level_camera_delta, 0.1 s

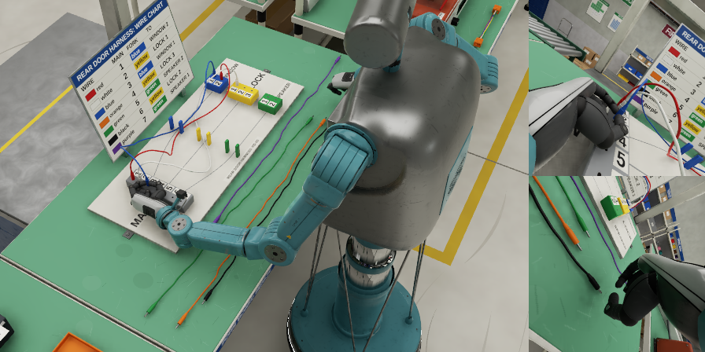R 244 1410 1516, 13 93 34, -89 -4 45, 5, tips 18 32 106, 18 62 108, 7 43 74. L -336 1390 1147, -7 20 98, 100 2 6, 0, tips 18 -36 106, 19 -55 108, 7 -45 62. Base. Camera 1443, -1 77 64, 100 1 0

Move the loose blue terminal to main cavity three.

R500500500500500500501t500500500i499500499m500500500 L502500499500500500501t500501500i501500500m500500500 B500500500
